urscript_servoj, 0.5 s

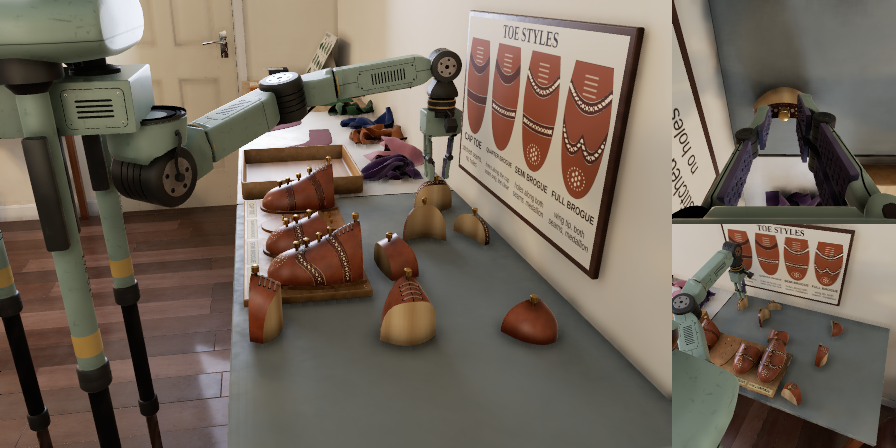R joints -51 102 87 57 82 99 84, 830 249 901, 0 0 -100, -100 0 0, 27. Torso joints 594. Base. Camera 405 -995 1312, 13 91 -39, 99 -15 -1
servoj([-0.8982, 1.7779, 1.5242, 0.9955, 1.4240, 1.7216, 1.4590])
rq_move(199)
set_torso([0.594])
set_base([0.000, 0.000, 0.0000])

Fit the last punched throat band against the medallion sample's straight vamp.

servoj([-0.8996, 1.7732, 1.5263, 0.9981, 1.4258, 1.7169, 1.4578])
rq_move(255)
set_base([0.000, 0.000, -0.0001])
